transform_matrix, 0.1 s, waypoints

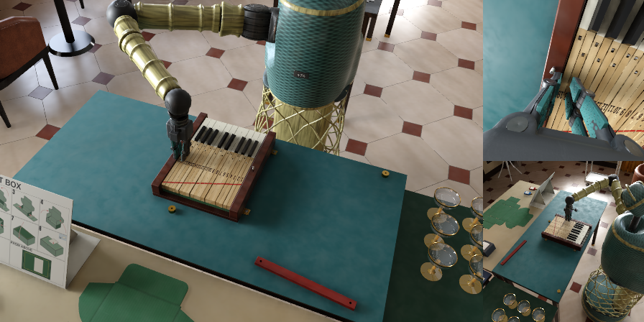R 614 -349 881, 5 -1 -100, 7 100 -1, 19. Base. Camera 1642 158 2050, -66 -18 -73, -28 96 2
matrix: -0.996 0.073 0.053 0.614 0.072 0.997 -0.012 -0.349 -0.053 -0.008 -0.999 0.881; gripper: 0.019
base: 0.000 0.000 0.000

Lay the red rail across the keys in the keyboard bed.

matrix: -0.996 0.078 0.045 0.630 0.077 0.997 -0.017 -0.334 -0.046 -0.014 -0.999 0.891; gripper: 0.042
base: 0.000 0.000 0.001
